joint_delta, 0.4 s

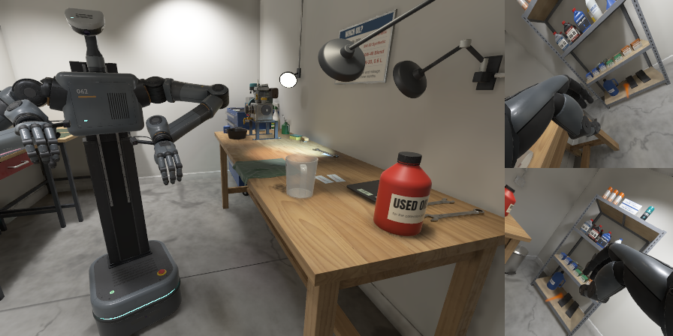R joints 4 55 -26 140 -3 -56 57, 533 -168 223, 56 10 -82, 81 14 57, 20, tips 17 29 124, 25 65 125, 6 65 124, -14 66 121. L joints 63 68 -92 128 2 -64 103, 553 105 115, 34 -3 -94, -94 8 -34, 40, tips 17 -18 124, 26 -75 125, 6 -75 125, -15 -75 121. Torso joints 637. Base. Camera 1310 -80 389, -79 54 -31, 56 83 0

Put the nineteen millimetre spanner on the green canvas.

R502499499499500499500500 L500501500501500501500500 B536504638
